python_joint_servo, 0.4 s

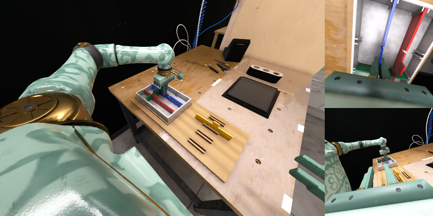R joints 86 75 -95 132 0 31 58, 378 -101 227, 11 99 1, 99 -11 -1, 30. L joints 94 67 -91 98 119 -102 -27, 485 395 65, 0 0 -100, -100 -1 0, 4. Torso joints 295. Base. Head 46 48. Camera 138 56 468, 47 48 -74, 72 -70 0
right.servo_j([1.498, 1.301, -1.653, 2.305, 0.001, 0.537, 1.018])
right.gripper.move(0.030)
left.servo_j([1.649, 1.174, -1.594, 1.714, 2.080, -1.782, -0.469])
left.gripper.move(0.004)
torso.move(0.295)
base.move(0.000, 0.000, 0.000)
head.move(0.797, 0.838)

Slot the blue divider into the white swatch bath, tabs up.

left.servo_j([1.628, 1.172, -1.593, 1.710, 2.057, -1.756, -0.482])
left.gripper.move(0.000)
